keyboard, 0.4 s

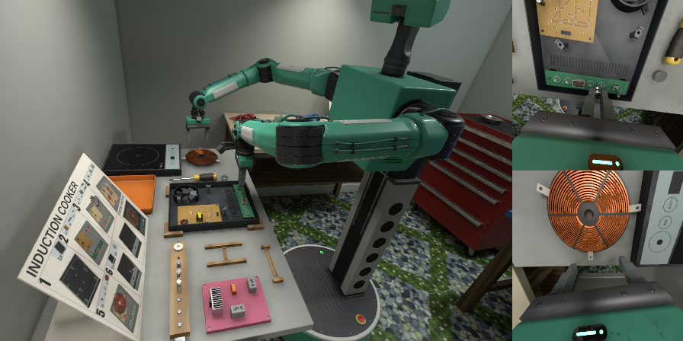R -231 593 1264, 0 100 0, -91 0 -40, 80. L 11 557 866, 1 100 0, -22 0 98, 11. Base. Camera 661, 6 50 86, 99 -12 0

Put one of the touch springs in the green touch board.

L> d6 f14 w12 q1 x11
